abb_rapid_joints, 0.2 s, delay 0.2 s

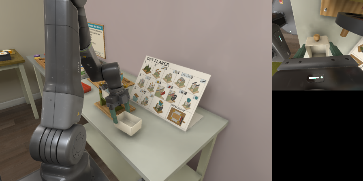R joints -40 27 116 -17 45 -48, 372 119 936, 4 -24 -97, 98 19 -1, 78. Torso joints 477. Base. Camera -21 -421 1431, 59 66 -47, 75 -66 2
MoveAbsJ [-39.9,27.4,116.4,-17.3,44.5,-47.8], vmax, fine, tool0;
g_MoveTo 78.4;
Set_torso [477.0];
Set_base [0.0,0.0,0.0];

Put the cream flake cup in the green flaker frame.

MoveAbsJ [-54.2,20.9,122.4,-17.0,41.0,-61.7], vmax, fine, tool0;
g_MoveTo 73.6;
